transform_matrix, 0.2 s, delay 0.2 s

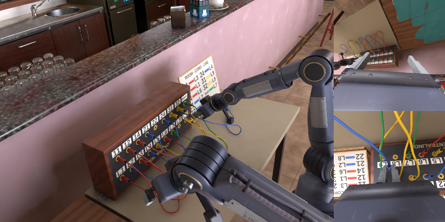R 583 -222 140, 77 0 -64, 0 100 0, 11. L 312 331 327, 53 -28 -80, 47 88 0, 110. Base. Camera 3 719 832, 53 -68 -51, -81 -57 -8
right matrix: -0.644 -0.003 0.765 0.583 -0.005 1.000 -0.001 -0.222 -0.765 -0.005 -0.644 0.140; gripper: 0.011
left matrix: -0.708 0.466 0.531 0.312 0.371 0.885 -0.283 0.331 -0.601 -0.003 -0.799 0.327; gripper: 0.110
base: 0.000 0.000 0.000

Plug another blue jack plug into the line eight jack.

right matrix: -0.644 -0.004 0.765 0.585 -0.005 1.000 0.000 -0.201 -0.765 -0.004 -0.644 0.091; gripper: 0.000
left matrix: -0.708 0.466 0.531 0.312 0.370 0.885 -0.283 0.331 -0.602 -0.004 -0.799 0.326
